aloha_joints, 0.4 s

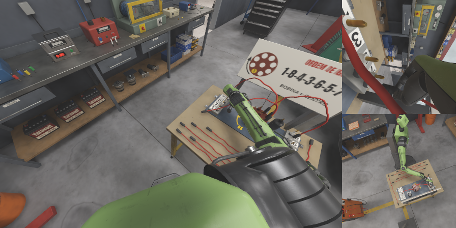R joints 4 48 75 -26 -15, 537 -614 119, 26 -82 -51, 96 28 5, 0, tips 13 40 123, 16 61 126, 7 44 66, -10 41 58. Torso joints 775. Base. Head -18 56. Camera 115 -18 699, 53 -18 -83, -31 -95 0
[0.078, 0.829, 1.312, -0.456, -0.263, 0.00, 0.013, 0.040, 0.123, 0.016, 0.061, 0.126, 0.007, 0.044, 0.066, -0.010, 0.041, 0.058, 0.775, 0.000, 0.000, 0.000, -0.315, 0.977]

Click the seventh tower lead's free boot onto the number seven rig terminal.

[0.035, 0.837, 1.264, -0.385, -0.244, 0.01, 0.015, 0.045, 0.122, 0.016, 0.052, 0.123, 0.007, 0.044, 0.069, -0.010, 0.041, 0.061, 0.774, 0.000, 0.000, 0.001, -0.315, 0.977]
